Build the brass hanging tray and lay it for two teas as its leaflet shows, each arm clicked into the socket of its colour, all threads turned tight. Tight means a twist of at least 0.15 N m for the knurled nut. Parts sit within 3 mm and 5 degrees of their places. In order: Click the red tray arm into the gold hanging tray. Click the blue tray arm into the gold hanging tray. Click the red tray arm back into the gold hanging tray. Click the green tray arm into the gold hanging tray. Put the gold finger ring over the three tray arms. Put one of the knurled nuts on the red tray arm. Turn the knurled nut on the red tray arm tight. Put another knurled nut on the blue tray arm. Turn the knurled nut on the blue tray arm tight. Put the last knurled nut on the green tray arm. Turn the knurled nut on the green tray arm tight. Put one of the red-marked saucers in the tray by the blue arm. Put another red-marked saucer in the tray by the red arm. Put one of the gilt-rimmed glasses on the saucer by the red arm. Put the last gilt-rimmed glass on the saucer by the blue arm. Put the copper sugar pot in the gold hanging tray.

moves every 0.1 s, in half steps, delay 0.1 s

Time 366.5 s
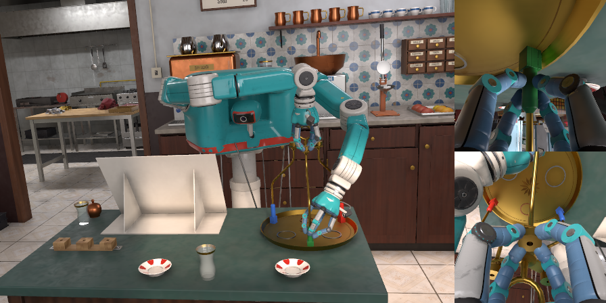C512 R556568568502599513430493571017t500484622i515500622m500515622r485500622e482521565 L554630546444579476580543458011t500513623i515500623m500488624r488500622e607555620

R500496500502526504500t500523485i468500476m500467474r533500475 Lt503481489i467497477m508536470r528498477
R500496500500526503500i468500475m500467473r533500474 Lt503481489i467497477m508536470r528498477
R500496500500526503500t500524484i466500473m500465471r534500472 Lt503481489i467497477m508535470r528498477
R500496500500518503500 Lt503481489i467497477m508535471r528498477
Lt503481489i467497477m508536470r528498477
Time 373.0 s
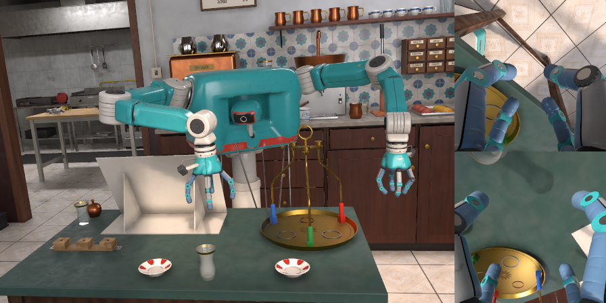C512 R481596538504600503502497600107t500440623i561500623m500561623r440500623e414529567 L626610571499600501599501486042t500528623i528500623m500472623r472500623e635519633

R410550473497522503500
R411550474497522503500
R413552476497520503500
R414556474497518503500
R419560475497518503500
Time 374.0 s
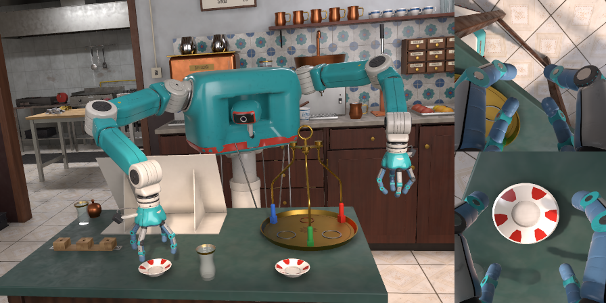C512 R441625525500600500534500594107t500440623i561500623m500561623r440500623e400538576 L626610571499600501599501486042t500528623i528500623m500472623r472500623e635519633

hold
hold
hold
hold
R504508498500496500500
R508520497500492500500
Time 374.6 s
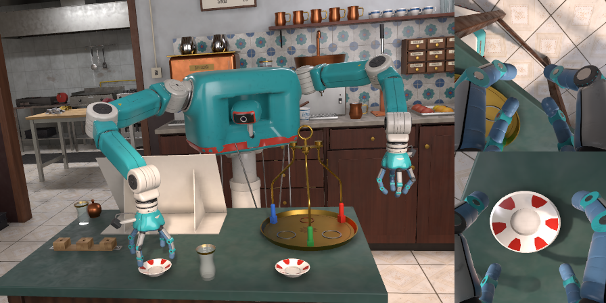C512 R441627525500600500533500594107t500440623i561500623m500561623r440500623e401540576 L626610571499600501599501486042t500528623i528500623m500472623r472500623e635519633

R507526498500490500500
R506528500500492500500
R503526500500494500500
R502522501
R499514502
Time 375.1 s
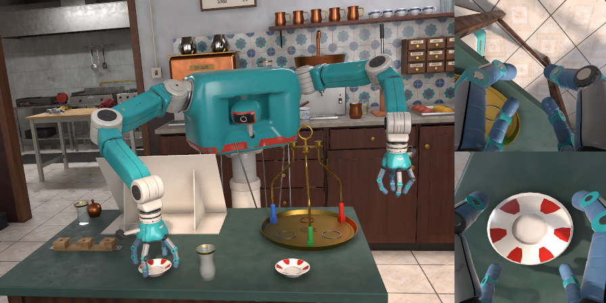C512 R442635524500600500526500596107t500440623i561500623m500561623r440500623e404544574 L626610571499600501599501486042t500528623i528500623m500472623r472500623e635519633

R499508502
hold
hold
Rt500507500i496500500m500496500r504500500
Rt500508500m500495500r505500500
Rt500506500i496500500m500495500r505500500
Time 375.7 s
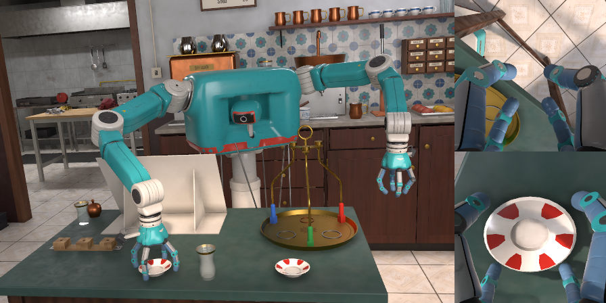C512 R442637524500600500526500596102t500443623i559500623m500559623r441500623e405546574 L626610571499600501599501486042t500528623i528500623m500472623r472500623e635519633

Rt500501500i496500500m500495500r505500500
Ri495500500m500495500r505500500
Rt500501500m500495500r505500500
Ri495500500m500495500r505500500
Rt500503500i495500500m500495500r505500500
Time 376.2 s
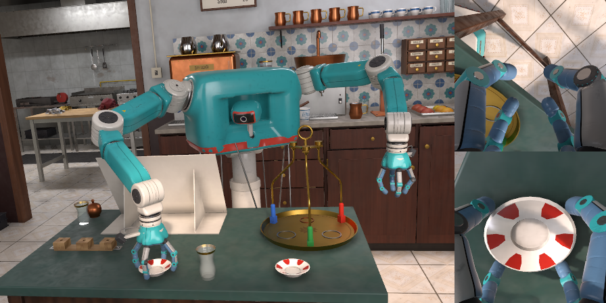C512 R442637524500600500526500596092t500447623i553500623m500552623r449500623e405546574 L626610571499600501599501486042t500528623i528500623m500472623r472500623e635519633

Rt500503500i495500500m500495500r505500500
Rt500503500i495500500m500495500r505500500
Rt500503500i501500500m500495500r501500500
Rt500501500i496500500m500496500r504500500
Rm500497500
R500492503
R500484503
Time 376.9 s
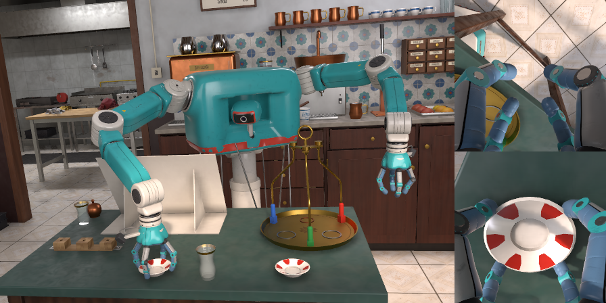C512 R442637524500600500526500596085t500449623i549500623m500547623r453500623e405546574 L626610571499600501599501486042t500528623i528500623m500472623r472500623e635519633

R500472500
R500462500
R500456500
R499458502
R500474503
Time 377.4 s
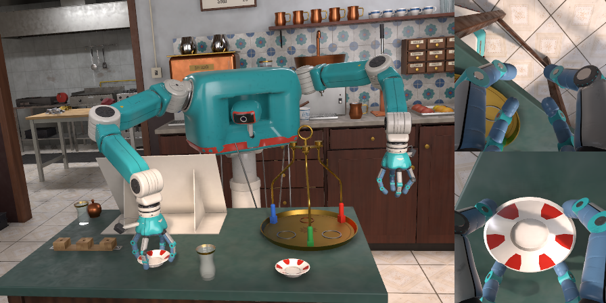C512 R442629524500600500526500596085t500449623i549500623m500547623r453500623e403542575 L626610571499600501599501486042t500528623i528500623m500472623r472500623e635519633

R500488503
hold
hold
R515482507i497499500r503499500
R535468517500502500500i497499500r503499500e501480496
R563470530i497499500r503499500e513486488
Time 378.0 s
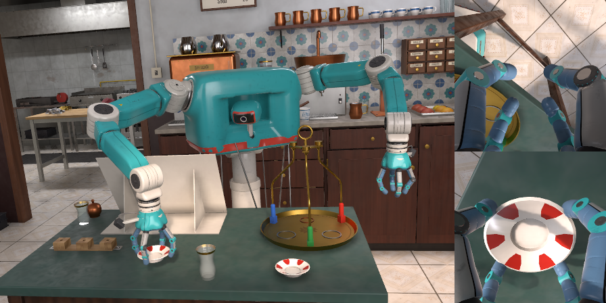C512 R443626525500600500526500596085t500449623i549500623m500547623r453500623e402540575 L626610571499600502599501486042t500528623i528500623m500472623r472500623e635519633

R587482543500502500500i497499500r503499500e520496486
R599490548498502499500i497499500r503499500
R599498550500504500500t500502500i497499500r503499500
R599500548500504500500i497499500r503499500
R599502548500504500500i497499500r503499500 L499496502
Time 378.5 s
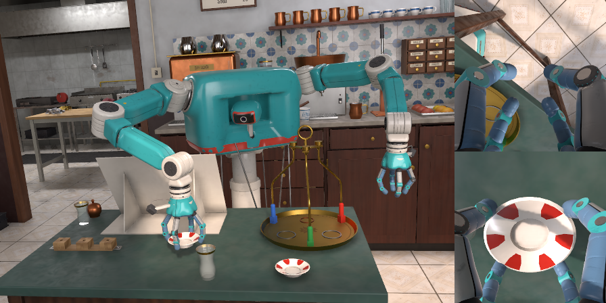C512 R465622535500600500529500596085t500449623i549500623m500547623r453500623e408539571 L626610571499600502599501486042t500528623i528500623m500472623r472500623e635519633

R597502549500504500500i497499500r503499500
R599502548500504500500i497499500r503499500
R599504548500504500500i497499500r503499500
R597502549498504499500
R597502549498504499500e580518484
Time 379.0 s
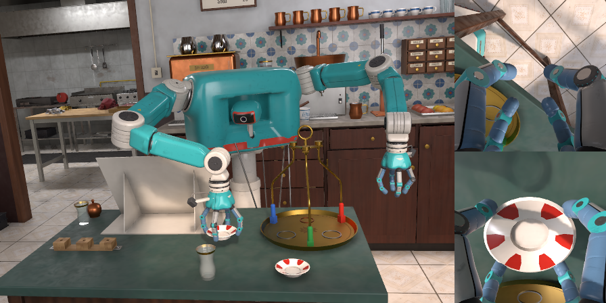C512 R492623548500600500532501595085t500449623i549500623m500547623r453500623e425547564 L625610571499600501599501486042t500528623i528500623m500472623r472500623e635519633

R597502549500504500500e587520487
R600502549500504500500e592524494
R599504548500504500500
R597506546498504499500
R593510548
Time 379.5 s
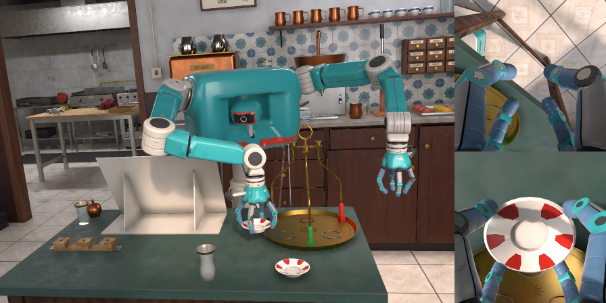C512 R518625561500600499536501593085t500449623i549500623m500547623r453500623e448553562 L626610571499600501599501486042t500528623i528500623m500472623r472500623e635519633

R583514542498502499500
R565518532
R540522521500502500500i496499500m500498500r503499500
R521522513i496499500r503499500
R508514506i497499500r503499500
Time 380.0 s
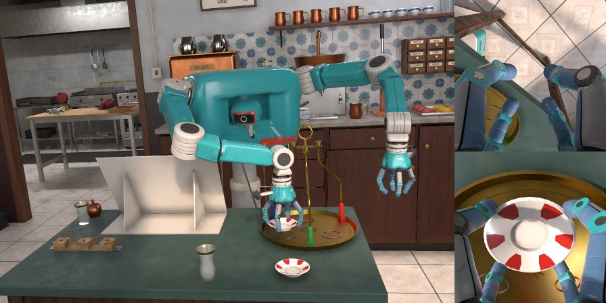C512 R537630570500600499538501593085t500449623i549500623m500547623r453500623e467558567 L626610571499600501599501486042t500528623i528500623m500472623r472500623e635519633

Ri497499500r503499500
Ri497499500r503499500
Ri497499500r503499500
Ri497499500r503499500
Ri497499500r503499500
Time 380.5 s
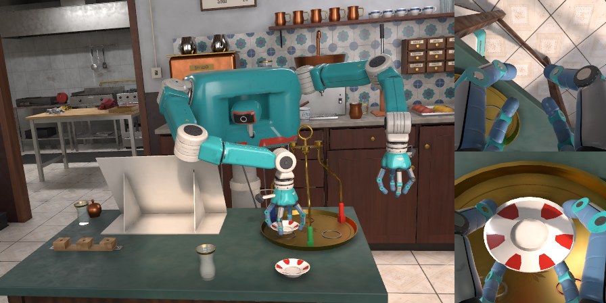C512 R539632571500600499538501592085t500449623i549500623m500547623r453500623e468560568 L625610571499600501599501486042t500528623i528500623m500472623r472500623e635519633

R500498500i497499500r503499500
R503502500i497499500r503499500
R504506501500498500500i497499500r503499500
R503506503i497499500r503499500
R502504501i497499500r503499500
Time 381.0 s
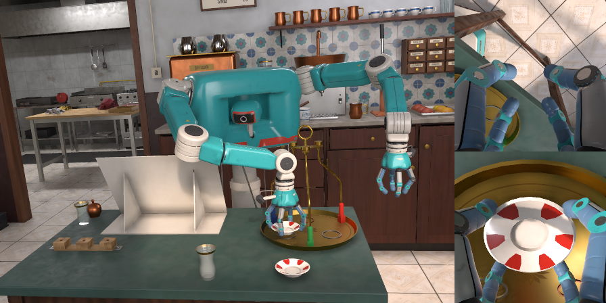C512 R539633571500600499538501593085t500449623i549500623m500547623r453500623e469560568 L626610571499600501599501486042t500528623i528500623m500472623r472500623e635519633

Ri497499500r503499500
R499498502i497499500r503499500
Ri497499500r503499500
Ri497499500r503499500
Ri497499500r503499500
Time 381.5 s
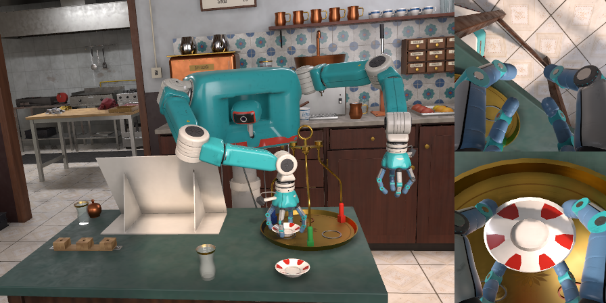C512 R539634571500600499537501593085t500449623i549500623m500547623r453500623e469560568 L626610571499600501599501486042t500528623i528500623m500472623r472500623e635519633

Ri497499500r503499500
R500498503i497499500r503499500
R500500503503500500500i497499500r503499500
R500502503i497499500r503499500
R500502503i497499500r503499500
R500504503i497499500r503499500
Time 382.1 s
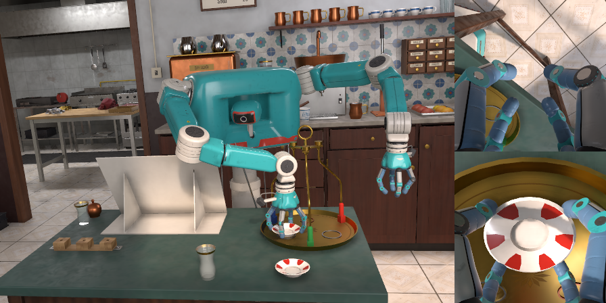C512 R539635571500600500537500593085t500449623i549500623m500547623r453500623e469561569 L626610571499600501599501486042t500528623i528500623m500472623r472500623e635519633

R499504502i497499500r503499500
R499502502i497499500r503499500
R499502502i497499500r503499500
R499502502i497499500r503499500
Ri497499500r503499500
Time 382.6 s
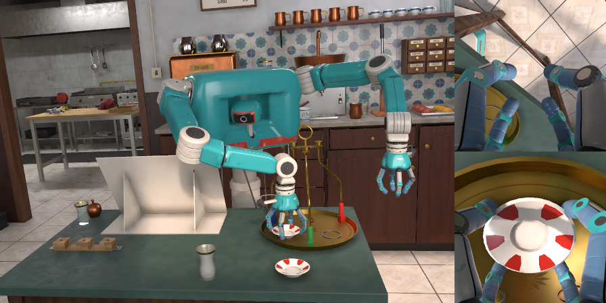C512 R539636571500600500537500593084t500449623i549500623m500547623r453500623e470562569 L626610571499600501599501486042t500528623i528500623m500472623r472500623e635519633

Ri498499500r502499500
Ri498499500r502499500
Ri498499500r502499500
Rt500501500i499499500m500499500r501499500
Rt500500501i500500501m500500501r500500501
Rt500498500i502500500m500502500r498500500
Rt500497500i503500500m500503500r497500500
Rt500496500i504500500m500504500r496500500
Rt500492500i509500500m500511500r489500500
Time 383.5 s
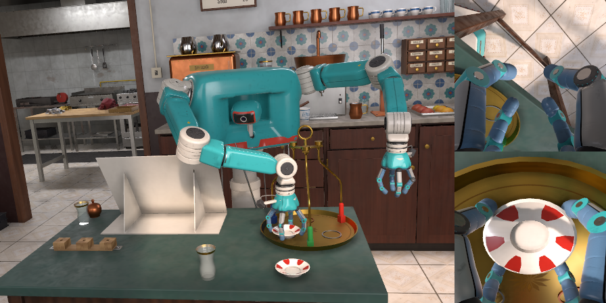C512 R539636571500600500537500593086t500448623i550500623m500548623r452500623e470562569 L626610571499600501599501486042t500528623i528500623m500472623r472500623e635519633

Rt500494500
hold
hold
hold
hold
hold
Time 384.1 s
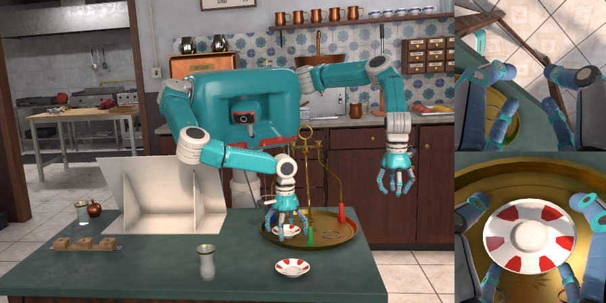C512 R539636571500600500537500593104t500441623i558500624m500559624r442500624e470562569 L626610571499600501599501486042t500528623i528500623m500472623r472500623e635519633

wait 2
R500488500 L505476504500504500500
R500474500 L513460509500512500500
R499458502 L536474523498522499500
R499448504 L558500534498528499500t500504500i504500500m500496500r496500500
R497442503500502500500 L562516535499526502500t500512500i512500500m500488500r488500500
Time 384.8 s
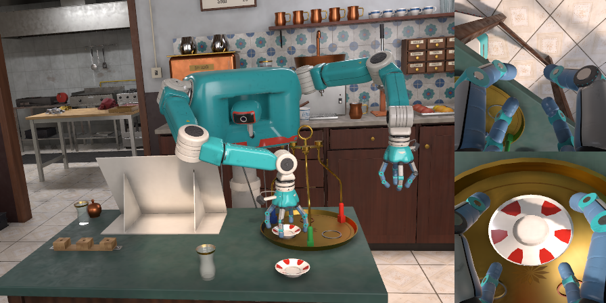C512 R539632571500600500537500593104t500441623i558500624m500559623r442500624e469560568 L629605573500600501597501477042t500528623i528500623m500472623r472500623e637516636

R492436501 L553518530499522502500t500520500i520500500m500480500r480500500
R475424502500504500500 L539514522498514499500t500525500i525500500m500474500r474500500
R460408500500506500500 L528510516498508499500t500522500i523500500m500476500r476500500
R452404501502508501500 L513504509i516500499m500484499
R449404504502508501500 Lr492500499
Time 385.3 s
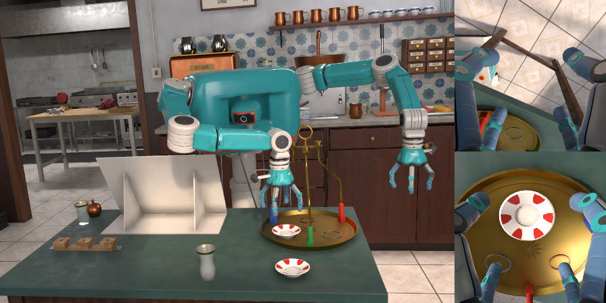C512 R534613571500600500540500592104t500441623i558500624m500559623r441500624e463550563 L642610580500600501592501461094t500554624i552500624m500447624r447500624e643519643

R448404508502508501500
R450404510500508500500
R451406511502508501500e458444491 L500496503
R451406511502510501500
R448404508502510501500
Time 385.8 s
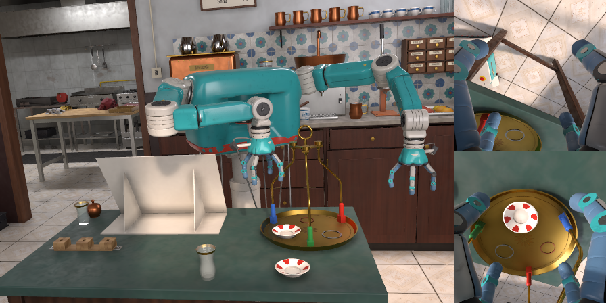C512 R521588573500600500547500588104t500441623i558500624m500559623r441500623e449537559 L643610580499600501592501460108t500560624i561500623m500439623r439500623e643520644

R446408504502508501500
R453420502
R462434502500504500500
R473450501
R483464501
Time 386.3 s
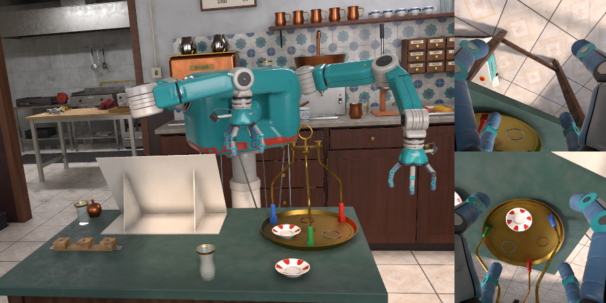C512 R508566574500600501553500585104t500441623i558500624m500559623r441500623e438524559 L643610581499600501592501460108t500560624i561500623m500439623r439500623e643520644

R492482503502500501500
hold
hold
hold
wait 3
R499496502
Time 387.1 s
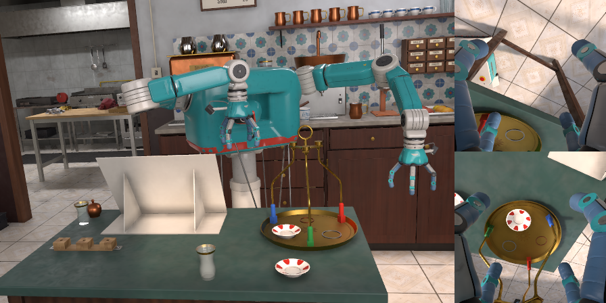C512 R506562574499600501553499585104t500441623i558500624m500559623r441500623e436521559 L643610580500600501592501460108t500560624i561500623m500439623r439500623e643520644

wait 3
B500500498
B500500493
B499500483
B499500473
L496496502 B499499465
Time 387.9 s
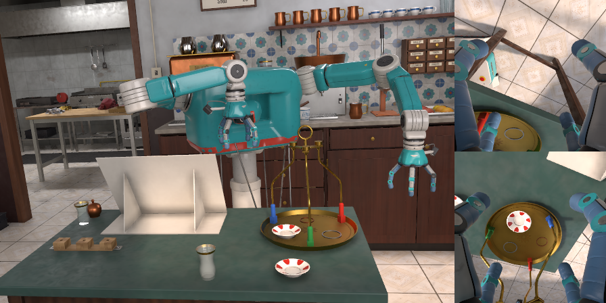C512 R503562574499600501556499583104t500441623i558500624m500559623r441500623e434521561 L640610577499600501591501458108t500560624i561500623m500439623r439500623e643520641

B499498458
L498498499 B498496451
R497498500 B498495444
B498493438
B498491432
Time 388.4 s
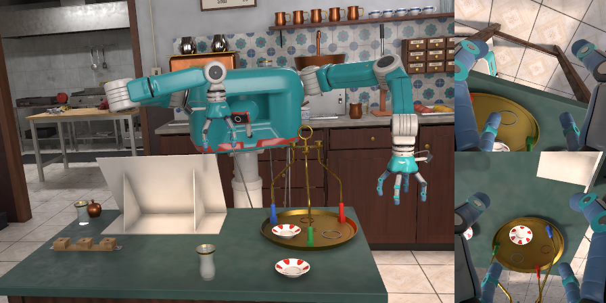C512 R488562578499600501569499572104t500441623i558500624m500559623r441500623e419521576 L624610557500600501582501443108t500560624i561500623m500439623r439500623e638520622

L498498499 B497489428
B496487424
R499498502 B496484423
B495481422
B494478420
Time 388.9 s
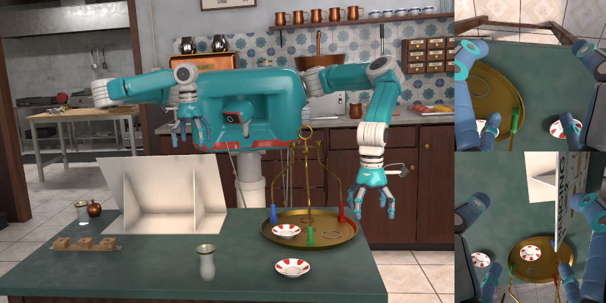C512 R466562588500600501587499550104t500441623i558500624m500559623r441500623e399521604 L590610530500600501563501422108t500560624i561500623m500439623r439500623e622520589

L500498500 B494475417
L499496502500502500500 B495472417
L499498502 B496469419
B497466420
B498463424
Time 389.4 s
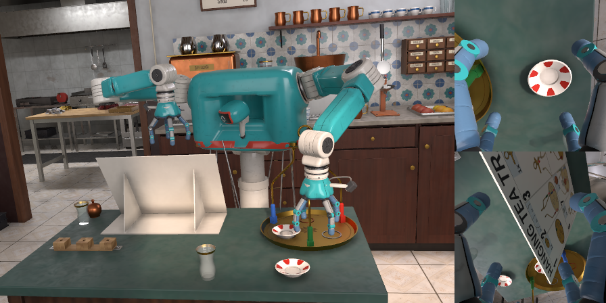C512 R447562605500600501597499523104t500441623i558500624m500559623r441500623e388521641 L549610514500600501537501407108t500560624i561500623m500439623r439500623e597520561

B500461426
B502459426
B504456438
L500498500 B505454458
B504452476
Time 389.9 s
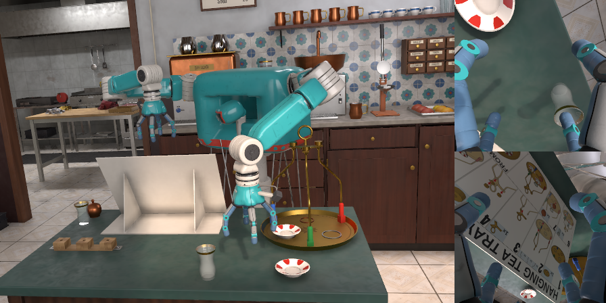C512 R432562626501600501600499494104t500441623i558500624m500559623r441500623e386521678 L505610510500600501509501400108t500560624i561500623m500439623r439500623e564520541

L508498499500498500500 B503450483
B502449476
B503449478
B503447489
hold
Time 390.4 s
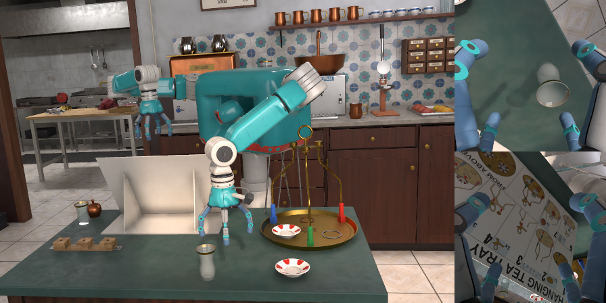C512 R429562633501600501599499485104t500441623i558500624m500559623r441500623e388521690 L490610511501600501500501400108t500560624i561500623m500439623r439500623e550520536

L507498498
hold
R503496503
hold
hold
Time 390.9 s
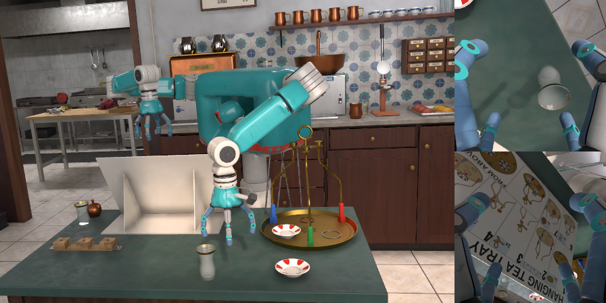C512 R430562631501600501599499488104t500441623i558500624m500559623r441500623e388521688 L494610510501600501503501400108t500560624i561500623m500439623r439500623e552520536

hold
hold
hold
hold
L517490501 B500500500
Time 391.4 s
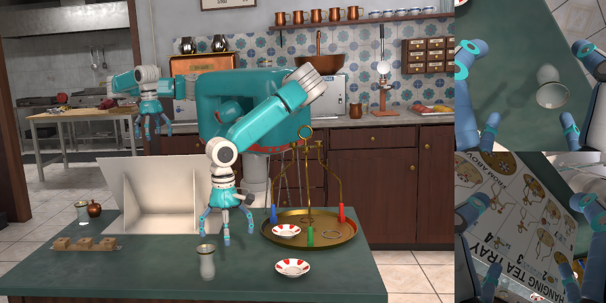C512 R430562631501600501599499487104t500441623i558500624m500559623r441500623e388521689 L493610510501600501502501400108t500560624i561500623m500439623r439500623e551520535

L536486501500502500500
L560502509
R506496502 L596522508499504502500
R505498497500498500500 L606532512500506500500
L606528512500506500500
